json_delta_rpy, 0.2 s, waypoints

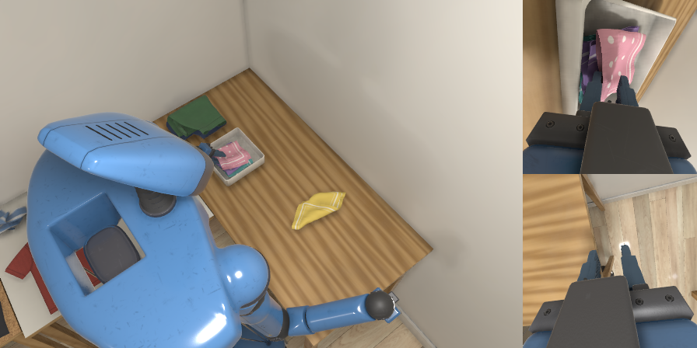R 459 -411 959, 38 2 -92, -3 -100 -3, 34. L 383 446 861, 70 -6 -72, 72 6 69, 26. Base. Camera -26 -515 2378, 28 44 -85, 80 -60 -5

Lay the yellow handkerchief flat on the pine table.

{"right": {"position": {"x": 0.1, "y": 0.0, "z": -0.1}}, "left": {"position": {"x": -4.0, "y": 0.5, "z": 3.0}, "rotation": {"roll": -0.3, "pitch": 2.1, "yaw": 0.0}}, "base": {"forward": 0.0, "left": -0.1, "turn_left": 0.0}}
